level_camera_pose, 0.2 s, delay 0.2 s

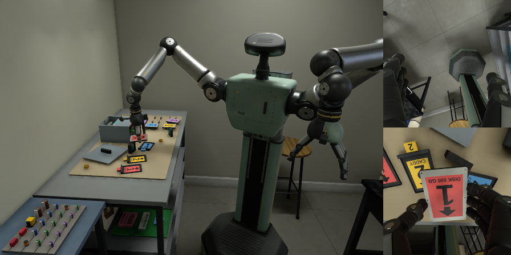R -280 595 1283, 6 99 8, -15 -7 99, 61, tips 0 -41 145, 23 38 147, 0 38 147, -23 38 147. L 388 388 661, 0 100 0, -83 0 55, 126, tips 0 76 145, 23 -74 147, 0 -74 147, -23 -74 147. Base. Camera 718, 1 39 92, 100 -2 0
R430649571506599508485493599061t500500500i500500500m500500500r500500500 L597597415500600500417500555126t500500500i500500500m500500500r500500500 B500500500

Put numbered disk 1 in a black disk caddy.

R434659544508599510477492597046t500517497i500490499m500490499r500490499
